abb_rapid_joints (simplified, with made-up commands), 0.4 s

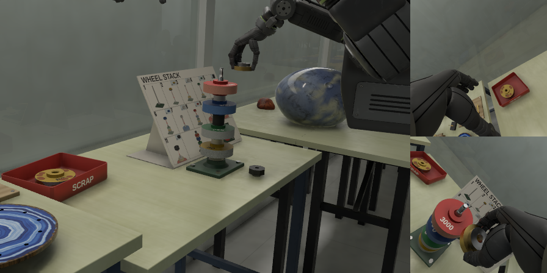R joints -41 77 57 121 73 -76 26, 419 -443 1054, -1 0 -100, 100 -10 -1, 46, tips 13 13 105, 18 71 106, 3 71 106, -10 64 102, -23 66 92. L joints 136 2 -117 73 -72 68 -115, 566 -53 1225, 0 0 -100, -100 0 0, 81, tips 13 10 103, 18 -89 104, 3 -90 105, -11 -90 102, -24 -88 86. Torso joints 726. Base. Camera 114 876 1207, 29 -92 -27, -95 -31 5
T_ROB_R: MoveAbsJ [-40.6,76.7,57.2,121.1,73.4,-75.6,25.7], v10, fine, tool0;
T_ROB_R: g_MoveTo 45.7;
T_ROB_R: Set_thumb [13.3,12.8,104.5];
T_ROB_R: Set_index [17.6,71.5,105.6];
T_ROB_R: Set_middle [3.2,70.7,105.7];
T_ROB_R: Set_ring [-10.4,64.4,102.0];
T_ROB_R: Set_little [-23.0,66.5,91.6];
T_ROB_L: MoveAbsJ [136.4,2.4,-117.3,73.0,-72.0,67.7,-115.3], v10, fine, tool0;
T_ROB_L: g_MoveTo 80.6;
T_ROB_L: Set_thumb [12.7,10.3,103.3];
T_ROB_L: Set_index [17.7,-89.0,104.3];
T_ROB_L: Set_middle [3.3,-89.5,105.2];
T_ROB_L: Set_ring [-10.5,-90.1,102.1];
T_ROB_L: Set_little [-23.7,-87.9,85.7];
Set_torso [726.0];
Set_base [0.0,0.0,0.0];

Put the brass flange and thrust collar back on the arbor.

T_ROB_R: MoveAbsJ [-40.5,92.3,53.0,116.3,77.4,-69.1,33.0], v200, fine, tool0;
T_ROB_R: g_MoveTo 30.7;
T_ROB_R: Set_thumb [14.5,42.7,95.7];
T_ROB_R: Set_index [17.4,55.0,103.7];
T_ROB_R: Set_middle [4.0,56.0,102.6];
T_ROB_R: Set_ring [-10.3,64.4,101.9];
T_ROB_L: MoveAbsJ [136.5,2.4,-117.3,73.2,-72.0,67.7,-115.1], v10, fine, tool0;
